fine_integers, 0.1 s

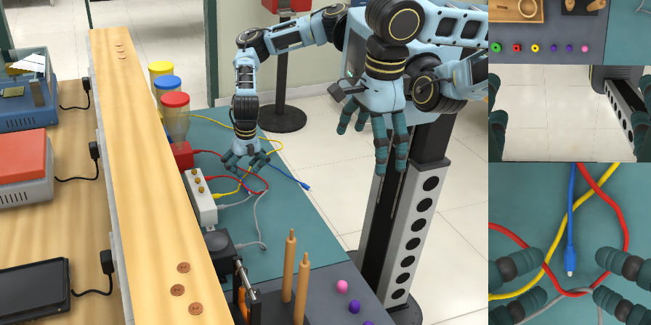R 411 -92 857, 0 0 -100, -100 -2 0, 36, tips 19 -26 111, 19 26 111, -19 26 112, -19 -26 111. L 360 415 1257, 0 0 -100, 0 -100 0, 112, tips 19 66 131, 19 -66 131, -19 -66 131, -19 66 131. Base. Camera 780 987 1690, -26 -78 -57, -95 32 1
41090,-9177,85731,22451,-21960,36,3551,1860,-2575,11116,1857,2596,11122,-1857,2642,11168,-1857,-2619,11120,36000,41540,125660,31397,7,-36,11170,1857,6607,13106,1857,-6609,13104,-1857,-6609,13104,-1857,6609,13104,0,0,0

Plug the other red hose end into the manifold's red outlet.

40409,-9481,83792,20990,-22600,842,1992,1860,-1843,10869,1857,1836,10863,-1857,1877,10902,-1857,-1835,10861,36014,41545,125653,31408,7,-39,11170,1858,6607,13106,1857,-6609,13104,-1857,-6609,13104,-1857,6609,13104,-11,2,1
